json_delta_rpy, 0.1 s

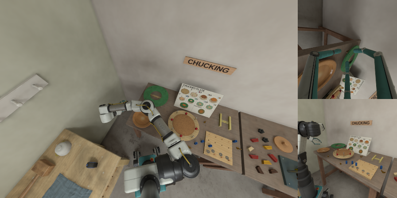R 614 106 97, 60 -57 -55, 28 -50 82, 48, tips 0 -30 200, 26 15 199, -26 15 199. Base. Head -10 58. Camera 91 -13 1006, 52 -9 -85, -17 -98 0

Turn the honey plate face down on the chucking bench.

{"arm": {"position": {"x": -6.7, "y": -2.6, "z": -3.6}, "rotation": {"roll": 2.6, "pitch": 1.2, "yaw": -6.0}}}
